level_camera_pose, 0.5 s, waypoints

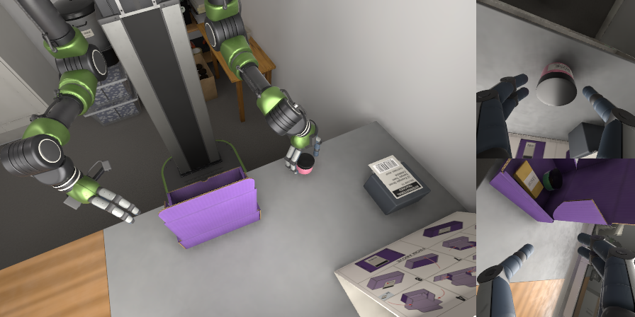R -323 568 227, 70 64 -32, 58 -77 -27, 68, tips 0 -43 145, 12 42 147, -12 42 146. L 165 709 455, 12 98 -18, 82 0 58, 85, tips 0 52 145, 12 -50 146, -12 -50 146. Base. Camera 753, -7 83 56, 100 8 0
R419642307570564468558423473068t500500500i500500500m500500500 L541677364512598482582500558085t500500500i500500500m500500500 B500500500

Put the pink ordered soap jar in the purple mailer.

R419642307570564468558423473069m500501500 L541678364512598483582500558074t500494500i500505500m500505500
